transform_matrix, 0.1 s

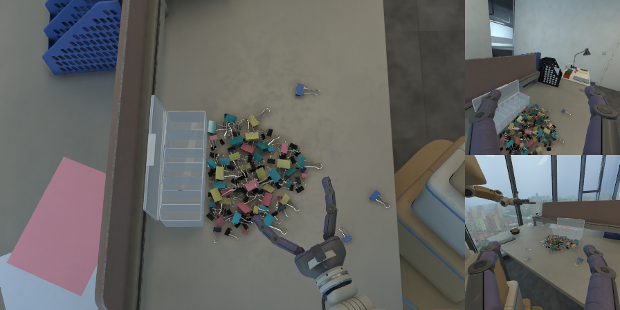R 274 -114 315, 8 99 -7, 99 -9 -12, 126, tips 0 -74 146, 0 74 147. L 245 482 360, 94 -32 -7, -31 -93 19, 126, tips 0 75 146, 0 -74 147. Camera 16 736 1553, 30 -19 -94, -69 -72 -7
right matrix: 0.131 0.988 0.085 0.274 0.060 -0.093 0.994 -0.114 0.990 -0.125 -0.071 0.315; gripper: 0.126; thumb: 0.000 -0.074 0.146; index: 0.000 0.074 0.147
left matrix: 0.127 -0.306 0.943 0.245 0.158 -0.933 -0.324 0.482 0.979 0.190 -0.070 0.360; gripper: 0.126; thumb: 0.000 0.075 0.146; index: 0.000 -0.074 0.147

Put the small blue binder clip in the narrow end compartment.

right matrix: 0.131 0.988 0.085 0.273 0.060 -0.093 0.994 -0.114 0.990 -0.125 -0.071 0.313
left matrix: 0.127 -0.306 0.943 0.244 0.158 -0.933 -0.324 0.483 0.979 0.190 -0.070 0.358
